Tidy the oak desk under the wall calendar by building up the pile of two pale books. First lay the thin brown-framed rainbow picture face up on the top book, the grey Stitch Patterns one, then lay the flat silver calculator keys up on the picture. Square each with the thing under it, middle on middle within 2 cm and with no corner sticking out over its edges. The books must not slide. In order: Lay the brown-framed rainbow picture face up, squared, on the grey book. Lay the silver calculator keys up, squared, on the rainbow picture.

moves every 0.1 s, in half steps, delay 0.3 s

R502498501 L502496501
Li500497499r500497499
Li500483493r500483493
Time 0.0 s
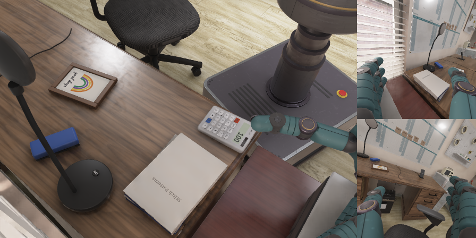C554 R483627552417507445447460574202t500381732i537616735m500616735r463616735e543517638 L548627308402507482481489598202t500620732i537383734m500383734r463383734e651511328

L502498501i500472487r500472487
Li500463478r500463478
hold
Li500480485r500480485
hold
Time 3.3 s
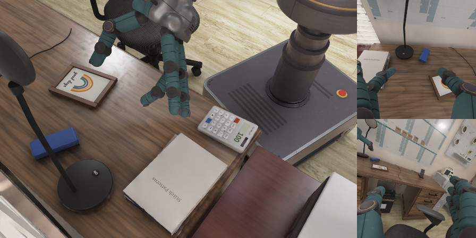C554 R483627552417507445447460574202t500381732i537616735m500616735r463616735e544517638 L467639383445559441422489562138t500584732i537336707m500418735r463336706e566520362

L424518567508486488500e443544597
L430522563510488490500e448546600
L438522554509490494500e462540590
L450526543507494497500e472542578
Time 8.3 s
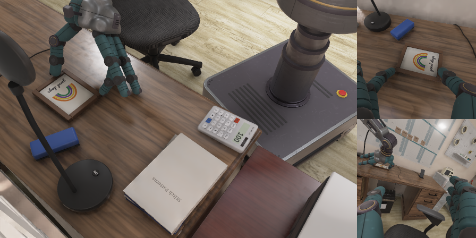C554 R483627553417507445447460574202t500381732i537616735m500616735r463616735e544517638 L431669409472576441409499542139t500585732i537336706m500417735r463336706e540549414

L497468493499508497500
L493454485498516499500e506474460
L483460471500522500500
L476480461501524498500
L478506465501520498500t500500499
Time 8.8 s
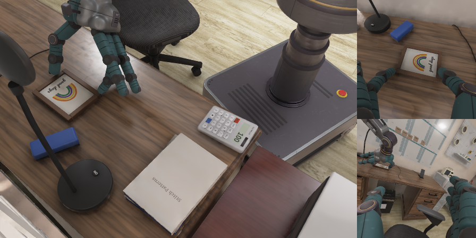C554 R483628552417507445447460574202t500381732i537616735m500616735r463616735e544517638 L430666409471576441410500544139t500585732i537336706m500418735r463336706e541546411

L488530479502514501500
L494536491501508503500
L499528497
L504516501
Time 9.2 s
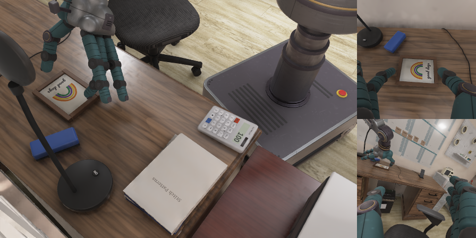C554 R483627552417507445447460574202t500381732i537616735m500616735r463616735e544517638 L425663403462576447419501558139t500585732i537336706m500418735r463336706e543542402

L504508501
hold
L504504498t500499501
hold
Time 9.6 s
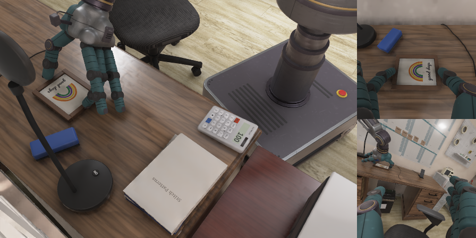C554 R483627552417507445447460574202t500381732i537616735m500616735r463616735e544517638 L424669402460575448421500561139t500585731i537336706m500418734r463336706e544546402

hold
L506498499t500496500m500503500
L506494499t500495500m500506500
hold
Lt500496500m500506500
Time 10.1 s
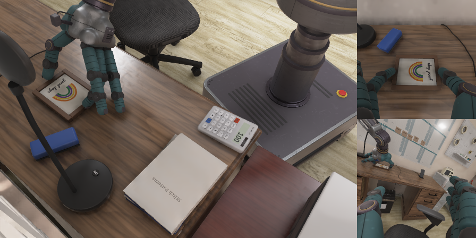C554 R483627553417507445447460574202t500381732i537616735m500616735r463616735e544517638 L424669402459575448421500561140t500585732i537336706m500418734r463336706e544546402

L503496499m500506500
Lm500506500
Lt500497500m500501500
Lt500496500
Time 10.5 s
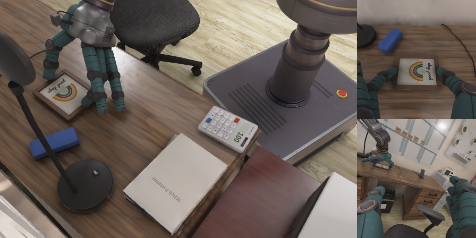C554 R483627552417507445447460574202t500381732i537616735m500616735r463616735e544517638 L424669402460575448421500561130t500581732i537336706m500424734r463336706e544545402

Lt500496500
Lt500496500
Lt500496500
hold
Lt500497500
hold
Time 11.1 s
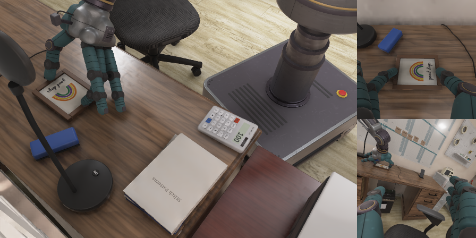C554 R483627552417507445447460574202t500381732i537616735m500616735r463616735e544517638 L424669402460575448421500561124t500577732i537336706m500425734r463336706e544545402

Lt500496500
Lt500496500
Li500501501m500508500r500501501
L502498501t500487500i500505504m500523499r500505504
Lt500477498i500510508m500538496r500510508
Lt500473498i500510508m500543495r500510508
Li500510508r500510508
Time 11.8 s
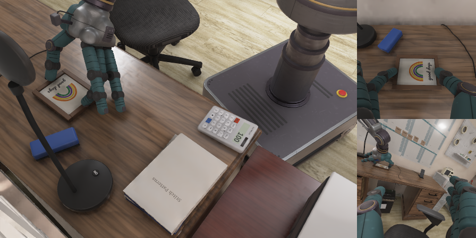C554 R483627552417507445447460574202t500381732i537616735m500616735r463616735e544517638 L424669402460575448421500561121t500574732i537336707m500424734r463336707e544545402

Li500510507r500510507
L503492499i500511507r500511507
L504484498i500511507r500511507
L507466493500498500500i500511507r500511507
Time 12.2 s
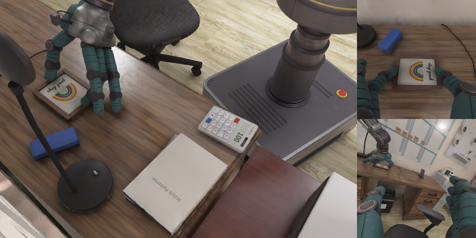C554 R483627552417507445447460574202t500381732i537616735m500616735r463616735e544517638 L424669402460575448421500561121t500574732i537347716m500425734r463347716e544545402

L514446487500494500500i500511506r500511506
L524436480500484500500i500511506r500511506
L534436468501472498500i500509505r500509505e502478490
L545444460501466498500i500509504r500509504
